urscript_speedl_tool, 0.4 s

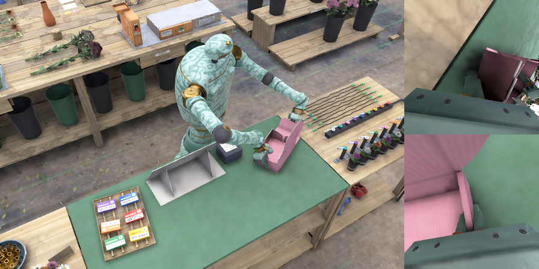R 370 1608 1248, 43 86 -27, -57 3 -82, 9. L 550 1606 1512, -24 80 -54, -44 -59 -67, 0. Base. Camera 1632, -1 73 68, 100 1 0

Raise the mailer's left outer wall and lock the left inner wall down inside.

speedl(in_tool([-0.002, -0.004, 0.000, -0.17, 0.01, -0.09]), a=5) # right
rq_move(255) # right
speedl(in_tool([0.000, 0.014, -0.006, 0.00, -0.02, 0.02]), a=5) # left
rq_move(255) # left
set_base([0.000, 0.000, 0.000])
